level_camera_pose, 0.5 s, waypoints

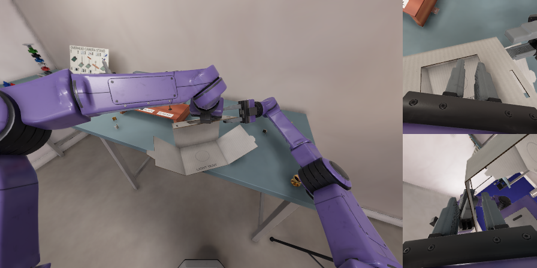R 102 322 473, -95 -2 -32, 15 86 -49, 40. L 23 298 419, 6 82 57, 99 0 -11, 21. Base. Head 0 42. Camera 479, 0 67 74, 100 0 0
R526580368405498468515586451040 L506575355506582557599500489021 B500500500 E500500

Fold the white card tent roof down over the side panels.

R520580367405498468515586450040 E500499
